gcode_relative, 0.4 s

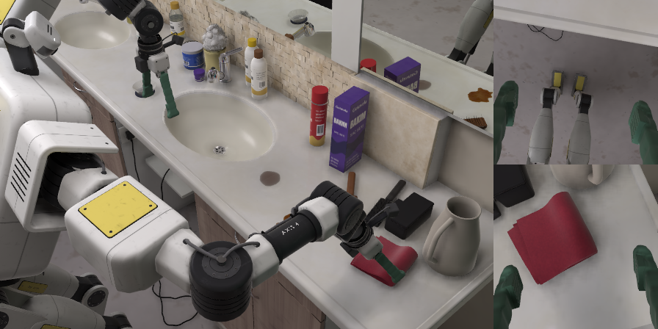R 628 -652 970, 55 -4 -84, -14 -99 -4, 124. L 434 4 1175, 0 0 -100, 0 -100 0, 124. Camera -115 -1143 1953, 46 63 -63, 79 -61 -4

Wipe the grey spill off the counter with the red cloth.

T1 G91 G1 X8.9 Y5.7 Z-0.9 A-0.7 B-0.2 C0.5 S124.0
